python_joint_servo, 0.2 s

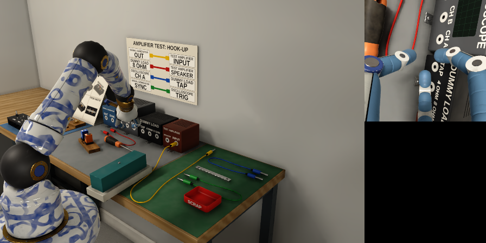R joints -26 44 19 89 27 13 6, 540 479 97, 29 60 -74, 94 -3 34, 29, tips 0 -22 146, 20 11 146, -20 11 147. Torso joints 532. Base. Camera -19 -836 631, 50 79 -35, 84 -54 -1
arm.servo_j([-0.445, 0.759, 0.339, 1.547, 0.464, 0.226, 0.108])
arm.gripper.move(0.029)
arm.move_thumb(0.000, -0.022, 0.146)
arm.move_index(0.020, 0.011, 0.146)
arm.move_middle(-0.020, 0.011, 0.147)
torso.move(0.532)
base.move(0.000, 0.000, 0.000)

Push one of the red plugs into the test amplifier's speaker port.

arm.servo_j([-0.407, 0.908, 0.486, 1.367, 0.397, 0.347, -0.056])
